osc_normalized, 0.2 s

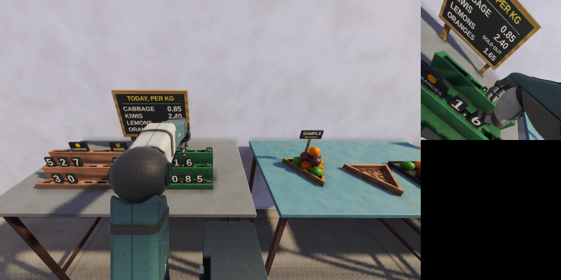R 73 -630 187, 0 -11 -99, 0 -99 11, 32, tips 16 23 124, 23 70 125, 7 71 125. Base. Head -90 28. Camera -60 82 630, 0 -88 -47, -100 0 0

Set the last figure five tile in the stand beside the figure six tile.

[0.000, 0.000, 0.000, 0.000, 0.000, 0.000, 0.33, 0.000, 0.000, 0.000, 0.000, 0.000, 0.000, 0.000, 0.000, 0.000, 0.160, 0.000, 0.000, 0.000, 0.000]
